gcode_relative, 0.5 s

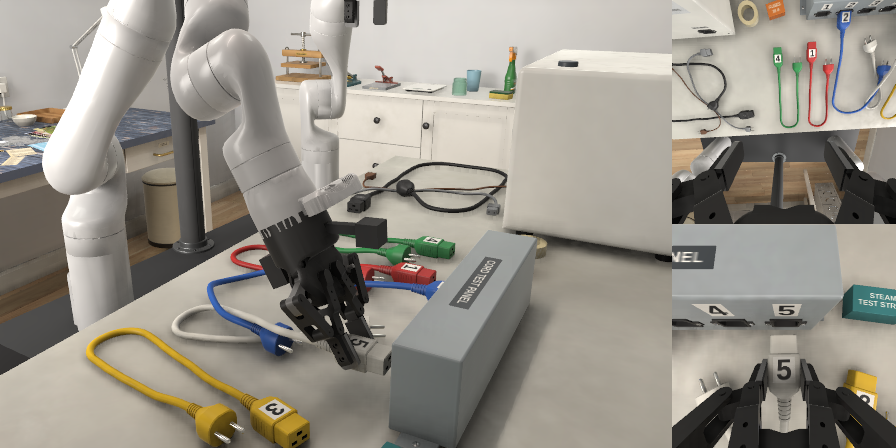R 573 -413 64, 50 3 -87, 6 -100 0, 33. L 375 -29 376, 0 0 -100, 0 -100 0, 85. Camera 868 -933 414, -48 80 -34, 86 52 1

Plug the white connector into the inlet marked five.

T1 G91 G1 X8.8 Y-1.3 Z-6.9 A0.3 B-0.3 C0.3 S0.7
T2 G91 G1 X0.0 Y0.1 Z0.0
